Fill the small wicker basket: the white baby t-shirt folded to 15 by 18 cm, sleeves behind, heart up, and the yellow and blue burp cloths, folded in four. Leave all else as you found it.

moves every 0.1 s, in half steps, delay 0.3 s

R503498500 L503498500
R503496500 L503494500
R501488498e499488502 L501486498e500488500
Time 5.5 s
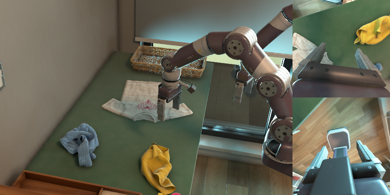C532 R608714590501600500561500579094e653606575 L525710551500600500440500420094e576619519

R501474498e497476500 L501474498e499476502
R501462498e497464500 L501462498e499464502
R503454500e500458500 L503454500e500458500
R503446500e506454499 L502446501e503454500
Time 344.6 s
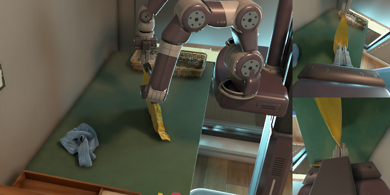C532 R499689613501600500400501490006e549580612 L506685554496549587599491509001e534592508

R462518497 L462518495
R461518496 L464518496
R461518496 L462518497
R464518496 L462520497
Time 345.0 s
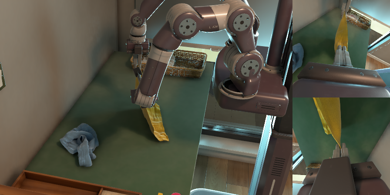C532 R492693612501600500400501490006e542587611 L498689553496549587599491509001e528598508

R465520497 L464520496
R465522497 L466522495
R465524497 L467524498
R470526498 L470526498
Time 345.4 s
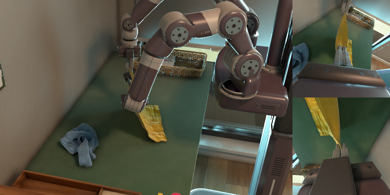C532 R482698611501600500400501490006e536594611 L488694553496549587599491509001e523604507

R471528499500500503500 L470528498
R473530500 L474532498
R474532498499500504500 L477532498
R474536498500500507500 L477534498
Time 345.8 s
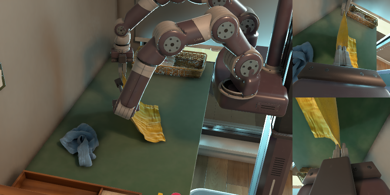C532 R475704611500600500400500490006e531603610 L481700552496549587599491509001e518611507

R477536498 L477536498
R478536499501500506500 L481538499
R481536499500500507500 L481536499
R481538499500500507500 L484536498
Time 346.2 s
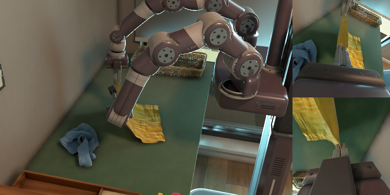C532 R469710610498600500400498490006e527612610 L476707551496549587599491509001e514620506

R483536500500500507500 L486536499
R487530501 L488532499
R493520500499500504500 L493522500
R497510500 L497510500
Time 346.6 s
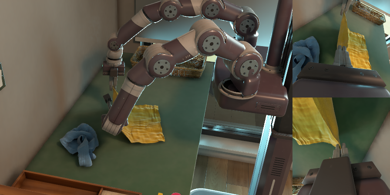C532 R464720610494600500401494490006e525621610 L471716551496549587599491510001e511629506

hold
hold
hold
hold
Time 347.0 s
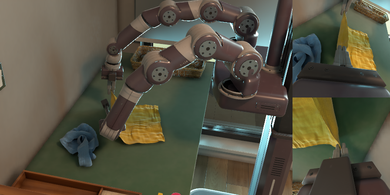C532 R462724609492600500401492490006e524626610 L469721551496549587599491510001e510635506

hold
R503498502 L503496502
hold
hold
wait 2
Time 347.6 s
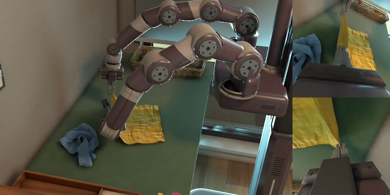C532 R462724609492600500401492490006e524626610 L469721551496549587599491510001e510635506

hold
hold
hold
hold
hold
hold
hold
hold
hold
hold
hold
hold
hold
hold
hold
hold
hold
hold
hold
hold
hold
R503498502
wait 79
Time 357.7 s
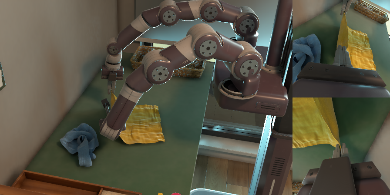C532 R462724610492600500401492490006e524626610 L469720551496549587599491510001e510635506

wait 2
R513496499 L512496501
R523494499 L523494502499502502500
R533492499500502503500 L533494499
R540492499 L538494498
R542494501 L540492499500502503500
R540496499499500502500 L539494501
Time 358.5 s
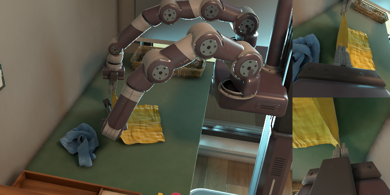C532 R464724610491600500401491490006e525624610 L471720551496550587599492510001e511633506

R539496501500500503500 L539496501
R540496502500502503500 L540496502499502502500
R542496501499502504500 L542498501
R539498501499500504500 L539498501500502503500
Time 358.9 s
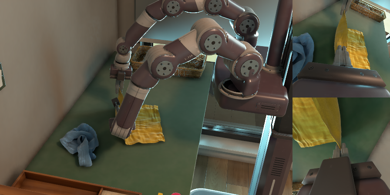C532 R472723609489599500401490491006e528616609 L479719550496550587599493509001e513630505

R539502501501500506500 L538500503
R538504503500500507500 L538502503
R538506503499500509500 L538506503
R536508504500500510500 L535508503
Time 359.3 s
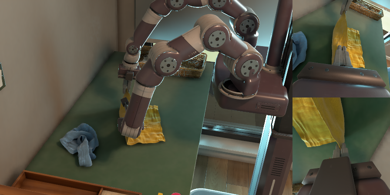C532 R480722609486599500401486492006e531610609 L487719550496550587600495508001e516627504

R536512504500500510500 L536512504
R534514505499500512500 L534514505
R532514504501500513500 L532516504
R534516505501500513500 L534516505
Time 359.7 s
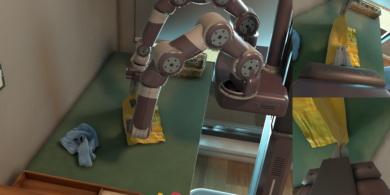C532 R488724610480598500402480492006e534606610 L494721551496550587600495508001e518627504

R534516505501500513500 L534516505
R532516504501500513500 L532516504
R530516502501500513500 L532518504
R530518502499500512500 L532518504
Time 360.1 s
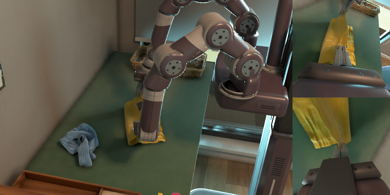C532 R495727610471596500405471492006e536607610 L501725551496550587600495508001e519629504

R530520502499500512500 L530518502
R532522504502500511500 L530520502
R532522504502500511500 L529520504
R529522504500500510500 L528522503
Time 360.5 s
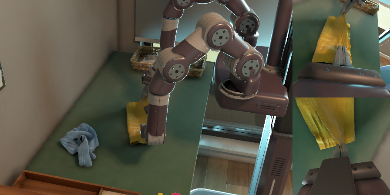C532 R501731611462593500408462492006e537609611 L508729552496550587600495508001e522632504

R528522503500500510500 L528522503
R528522503500500510500 L528520503
R523518502500500507500 L523516502
R517512500 L517512500
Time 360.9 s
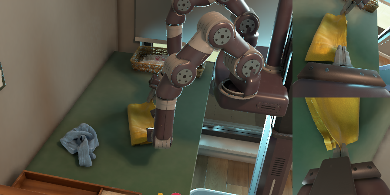C532 R507736612455589501411455492006e537615611 L514733552496550587600495507001e528637504

R510506500500500503500 L510506500
L504500501
hold
hold
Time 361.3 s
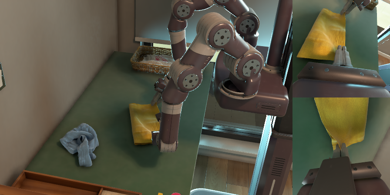C532 R511740612451587501413451492006e538621611 L518737553496550587600495508001e533641505

R502498501
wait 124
R502498501500500500524 L502498501500498500528
hold
hold
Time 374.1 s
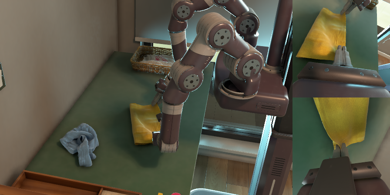C532 R512741612450587501414450492006e538621611 L519738553496550587600495508001e533641505

hold
hold
hold
hold
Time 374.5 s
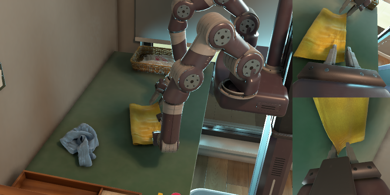C532 R512741612450587501414450492030e538621611 L519738553495550587599494508029e534641505

R509496501500500500491 L512494501500502493492
R516494502500500500503 L519486501501500486505
R517490500 L516476502499492482500
R516486502500500500506 L508470499497484480500
R512484501 L502462494496478482500
R507482500501502498500 L497458490493472483500
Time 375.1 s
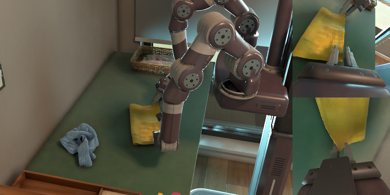C532 R514740612450587501414450491030e538621611 L520736553498550587599489508023e533640505

R507478500500502497500 L495456489492470484500
R506474502498502496500 L494456491493470485500
R506474502499502494500 L491466496492470487500
R504476501499502494500 L488482503491468489500
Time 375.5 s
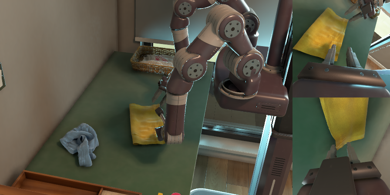C532 R516737612451587502413451492036e539618611 L521729552491554584594477525034e535630505

R503480500499502494500 L483490510491468489500
R504482501499502494500 L479492512491466489500
R504482501496504495500 L479494512491466489500
R504484501496504495500 L480494510491466489500
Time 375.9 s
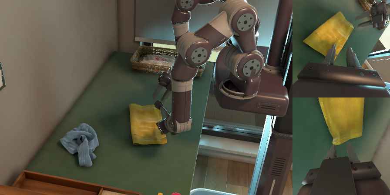C532 R517732612454589502411454494036e540611611 L519722551478561576583470548034e537619507

R502486501499504494500 L483492507491466489500
R503488500499504494500 L484490508491466489500
R504490501497504493500 L485492507490466490500
R504492501497504493500 L484492505490466490500
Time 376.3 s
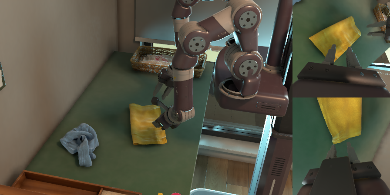C532 R517728612457590501410457497036e542607612 L514721553466568565565467568034e538613515

R503496500496510492500 L484490505491466489500
R503498500495514494500 L484490505491466489500
R500498500493516493500 L484490505490466490500
R500498500493518493500 L485488507490466490500
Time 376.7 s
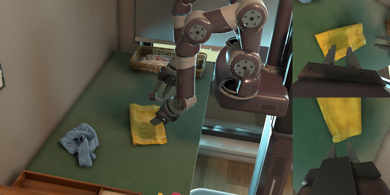C532 R518726612462592501408462500036e542603611 L510719555457575550543468584034e542607524

R500500500493520493500 L487492508491468489500
R498500499493522493500 L487496511493474490500
R496498499491528491500 L488500516494484488500
R496498499490532493500 L486502522497494488500
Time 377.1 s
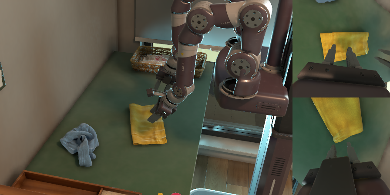C532 R517726612467595501406468513036e542602611 L507717556453582533517471594034e546602532

R497500500490534493500 L486506527497500488500
R497500500490536490500 L489508529495500489500
R497498500490536490500 L489506529497500490500
R497498500491534491500 L489506529498500489500
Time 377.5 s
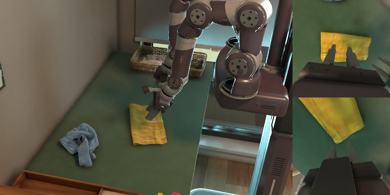C532 R517726612473596501408473530036e541602611 L504717559456587524503474597034e546601537

R497498500493534493500 L487506528497500488500
R497500500493536493500 L486506529495500489500
R497500498493536493500 L485506531494500488500
R500500497493534493500 L485506534495498486500
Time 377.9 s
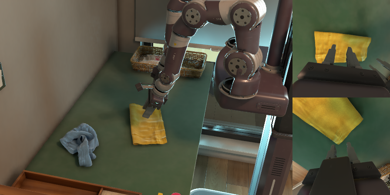C532 R515727613480598501420483557036e540601611 L501719566465591522500477597034e543602541

R500500500494534491500 L483506537495498486500
R500502500494536491500 L482508541493500485500
R500506500496536492500e507514500 L480510545491500486500e444504556
R500510500497536490500 L479510546491498486500
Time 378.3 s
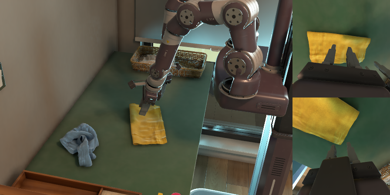C532 R515727612485599501435490575036e539602611 L498721572472594518498480598034e539605545

R502512501499536492500 L479510546490498483500
R502516497497536493500 L476508547492498484500
R501518496493534493500 L477508545491498486500
R501520496491530491500 L477508545489498487500
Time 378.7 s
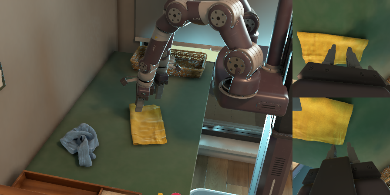C532 R514728613493600500460497591036e539604612 L493724582484598511495488599034e530607555

R501518498492524494500 L481506536491498489500
R503514500495518496500 L487504525494500491500
R504506498 L493500513498500496500
R502500497498502499500
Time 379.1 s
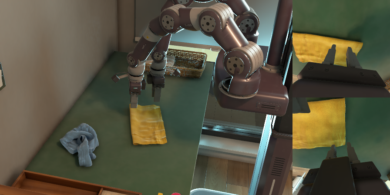C532 R514733612499600497484502599036e537609612 L488726593496600503492497600034e526616562

Le486490509
Le487490511
L501500498500500500500
hold
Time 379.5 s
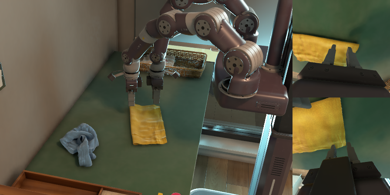C532 R515735612501600495492505600036e536611613 L486727596500600500492500600034e524621564

hold
hold
hold
L502498497
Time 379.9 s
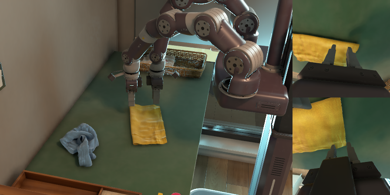C532 R514735612501600495492506600036e536611614 L486727596500600500492500600034e524621564

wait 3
R503506500
R503512500
R503518500
R502524501
R500526503
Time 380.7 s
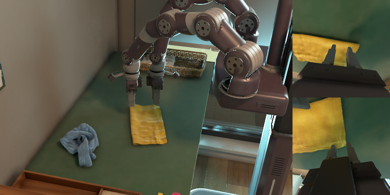C532 R515736612501600495492506600036e536611614 L486727596500600500492500600034e524620564

R502524501
R500518500
R503512500
R500504500
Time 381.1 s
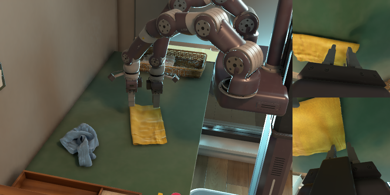C532 R514741613501600494492506600036e535616614 L486727596500600500492500600034e524620564

hold
hold
hold
R503502500
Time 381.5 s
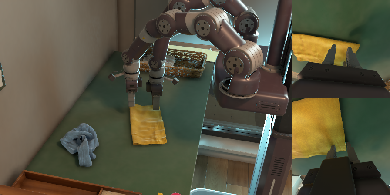C532 R514744613501600495492506600036e534619614 L486727596500600500492500600034e524620564

R503504500
hold
R501500498
hold
hold
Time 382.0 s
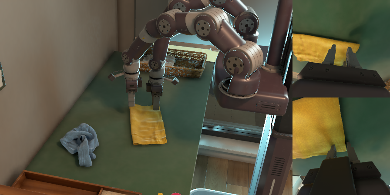C532 R514744613501600495492506600036e534620614 L486727596500600500492500600034e524620564

R501500498
R501502498
R501502498
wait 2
R502502497502500501493
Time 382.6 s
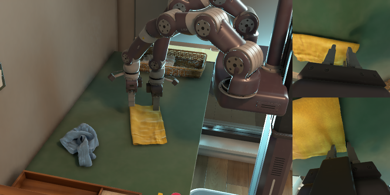C532 R514745613501600495492506600036e534620614 L486727596500600500492500600034e524620564

R502502494502500501486
R502502494
R502502494500500500490
R503502492500500500490
R503502492500500500494
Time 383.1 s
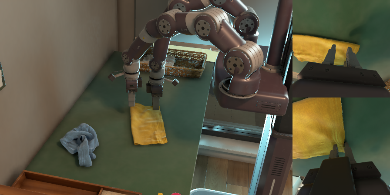C532 R514745612501600495492505600022e534620614 L486727596500600500492500600034e524620564

R503502492
R501504491
R500504493
R500502493500500500495
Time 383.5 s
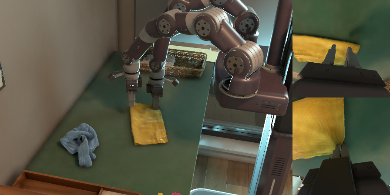C532 R515744611501600495492505600007e534620613 L486727596500600500492500600034e524620564

hold
L501498498
hold
hold
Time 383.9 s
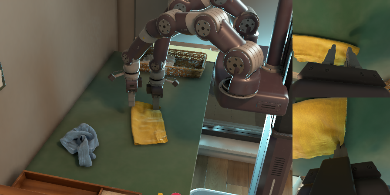C532 R515745610501600495492505600003e534620612 L486727596500600500492500600034e524621564

hold
R503496500504500501500 L502500501
R504488498509500501500 L500500503
R502488497509500509500 L501500506
R502492497505500516500 L500500507
R501494498500500520500 L501500508
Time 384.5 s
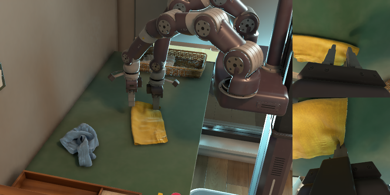C532 R515744610500600497492503600003e534619612 L486727596500600500492500600034e524621564

R503496500499500522500 L501500508
R503498500498500520500 L503502510499502502500
R500496500496500519500 L506504512497504500500
R502496501493500517500 L511506518497506500500
